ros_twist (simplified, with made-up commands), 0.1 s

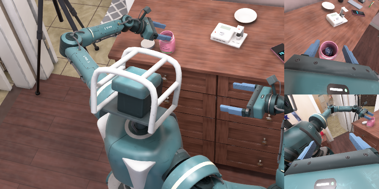R 342 -61 337, -47 87 -18, 88 44 -16, 110. L 502 532 116, 79 -29 -55, -35 -94 0, 75. Camera -298 -680 1458, 29 56 -77, 81 -57 -12

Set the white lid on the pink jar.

right_twist: {linear: {x: 0.000, y: 0.000, z: 0.000}, angular: {x: 0.00, y: 0.00, z: 0.00}}
right_gripper: {position: 0.110}
left_twist: {linear: {x: -0.048, y: 0.092, z: 0.070}, angular: {x: 0.00, y: 0.00, z: 0.00}}
left_gripper: {position: 0.088}
